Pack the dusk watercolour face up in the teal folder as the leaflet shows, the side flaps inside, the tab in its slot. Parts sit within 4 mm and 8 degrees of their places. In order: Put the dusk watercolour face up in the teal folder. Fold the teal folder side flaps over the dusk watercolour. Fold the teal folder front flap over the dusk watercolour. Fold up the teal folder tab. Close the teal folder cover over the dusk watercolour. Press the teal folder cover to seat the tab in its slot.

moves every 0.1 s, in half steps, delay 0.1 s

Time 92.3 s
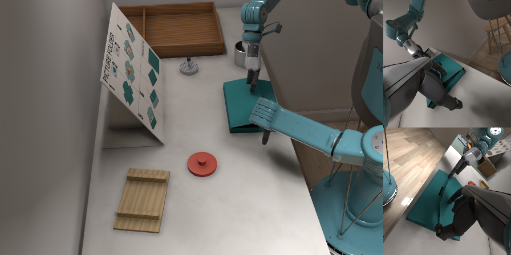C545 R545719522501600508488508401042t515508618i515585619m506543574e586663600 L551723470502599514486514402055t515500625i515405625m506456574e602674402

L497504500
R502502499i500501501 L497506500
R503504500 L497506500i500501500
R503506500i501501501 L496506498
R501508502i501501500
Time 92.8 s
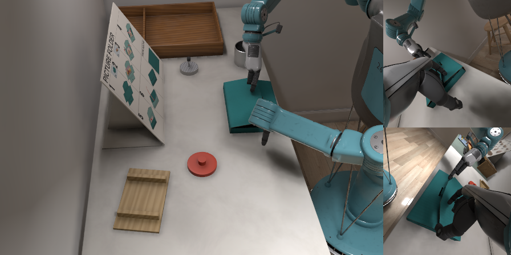C545 R545720522501600508488508401042t515508618i514586620m506543574e586663600 L550724469502599514486514402055t515500625i515405626m506456574e602674403

R503508500 L497504500i500502500
R503508500
R500508500 L498504501i499502500
R500506500 L497504500i499502500
R500506500 L497506500i499502500
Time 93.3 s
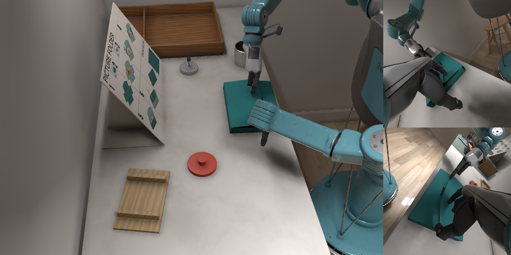C545 R546722522501600508488508401042t515508618i515587620m506543574e586664600 L550725469502599514486514402055t515500625i515405625m506456574e602675403

R500506500 L497506500
Ri501500499 Li500502500
R500504500 L497504500
R502504499 L497506500
R502504499 L497506500
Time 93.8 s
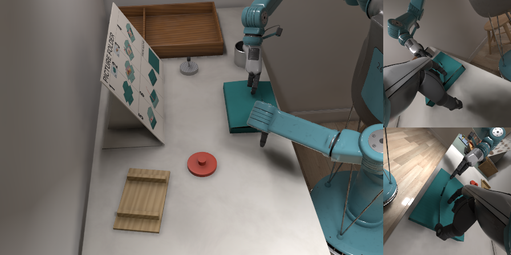C545 R546723522501600508488508401042t515508618i516587619m506543574e586664600 L549726470502599514486514402054t515500625i515406625m506456574e602675404

R500504500 L499506498i500502501
R501506502i500500501
R501508502i499500501
R500510500
R500510500
